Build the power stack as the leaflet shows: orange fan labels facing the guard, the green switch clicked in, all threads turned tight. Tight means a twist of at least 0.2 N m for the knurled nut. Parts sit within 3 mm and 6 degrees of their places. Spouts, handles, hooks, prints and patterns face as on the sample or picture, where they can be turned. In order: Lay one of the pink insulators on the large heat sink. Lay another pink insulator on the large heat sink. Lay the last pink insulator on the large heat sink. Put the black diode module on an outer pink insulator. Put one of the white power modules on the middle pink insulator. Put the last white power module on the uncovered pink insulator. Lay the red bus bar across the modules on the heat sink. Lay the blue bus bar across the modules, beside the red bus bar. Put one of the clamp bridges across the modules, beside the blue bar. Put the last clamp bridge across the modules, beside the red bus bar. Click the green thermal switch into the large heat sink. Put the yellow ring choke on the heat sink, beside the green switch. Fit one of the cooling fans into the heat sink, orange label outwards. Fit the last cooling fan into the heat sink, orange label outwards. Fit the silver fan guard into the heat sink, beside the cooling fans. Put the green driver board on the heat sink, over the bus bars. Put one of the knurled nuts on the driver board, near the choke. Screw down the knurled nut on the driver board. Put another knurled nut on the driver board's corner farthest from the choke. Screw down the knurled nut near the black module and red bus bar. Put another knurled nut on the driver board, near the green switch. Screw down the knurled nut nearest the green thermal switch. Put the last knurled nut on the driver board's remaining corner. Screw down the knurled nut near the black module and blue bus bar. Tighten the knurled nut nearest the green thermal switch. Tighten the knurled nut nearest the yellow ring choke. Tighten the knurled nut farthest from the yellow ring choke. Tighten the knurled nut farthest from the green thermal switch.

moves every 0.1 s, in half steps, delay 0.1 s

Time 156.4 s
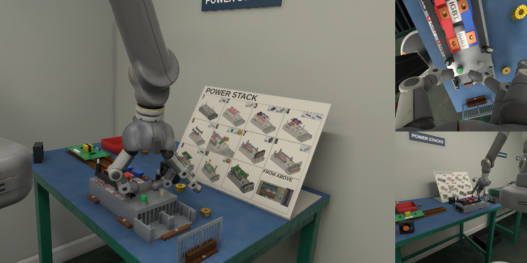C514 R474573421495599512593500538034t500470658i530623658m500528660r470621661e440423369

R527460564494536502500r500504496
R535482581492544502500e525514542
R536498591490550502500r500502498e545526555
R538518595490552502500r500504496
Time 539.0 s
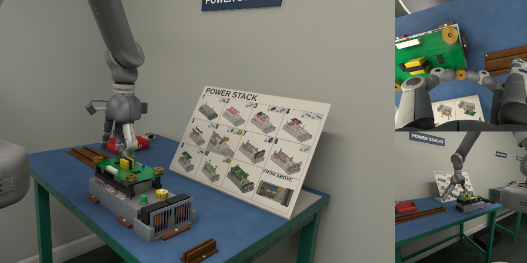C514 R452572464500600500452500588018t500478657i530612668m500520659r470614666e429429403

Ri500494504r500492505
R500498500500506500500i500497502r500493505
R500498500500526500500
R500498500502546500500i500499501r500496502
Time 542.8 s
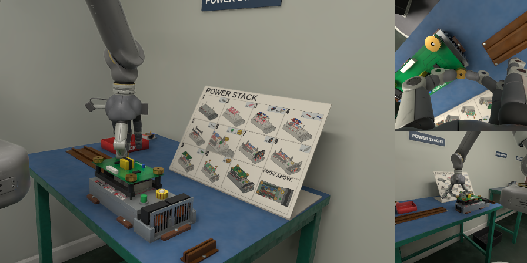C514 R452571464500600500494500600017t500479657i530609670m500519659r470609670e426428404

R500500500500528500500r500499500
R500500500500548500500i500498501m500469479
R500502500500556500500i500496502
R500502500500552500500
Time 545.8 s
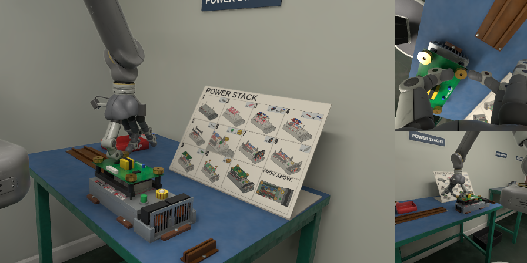C514 R452571465500600500535500594029t500473658i530622659m500525660r470623658e423428405

R500462498
R498436494t500497500m500503500
R492418484t500489502m500512503
R486412472t500486509m500520516
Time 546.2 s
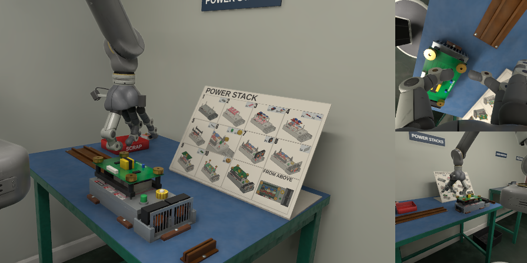C514 R451560464500600500537500593031t500472658i530622659m500526660r470625657e419423396

R479412454t500478517m500522517
R471412441
R471424441
R475440448
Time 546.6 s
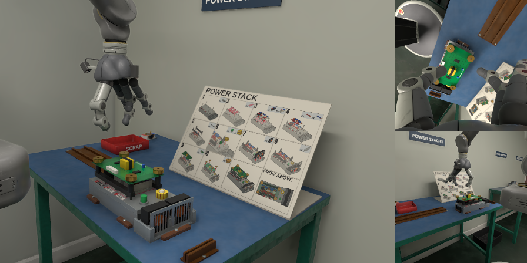C514 R446540453500600501537499593076t500450674i530622659m500550677r470625657e409417375

R485464466
R492486484t500501499
R498498496
hold
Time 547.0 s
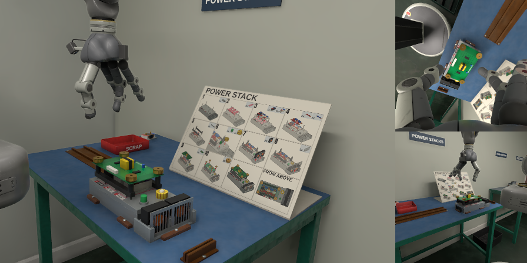C514 R443534447500600501537499593079t500448676i530622659m500551678r470625657e406416369

hold
hold
hold
hold
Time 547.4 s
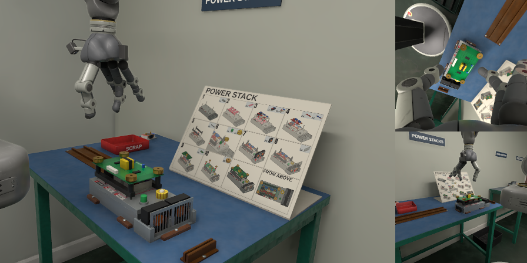C514 R443534447500600500537500593079t500448676i530622659m500551678r470625657e406416369

hold
hold
hold
hold
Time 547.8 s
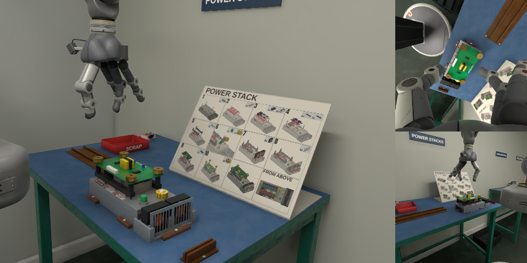C514 R443534447500600500537500593079t500448676i530622659m500551678r470625657e406416369

hold
hold
hold
hold
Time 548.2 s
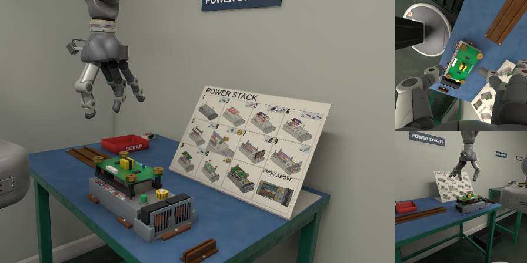C514 R443534447500600500537500593079t500448676i530622659m500551678r470625657e406416369

done
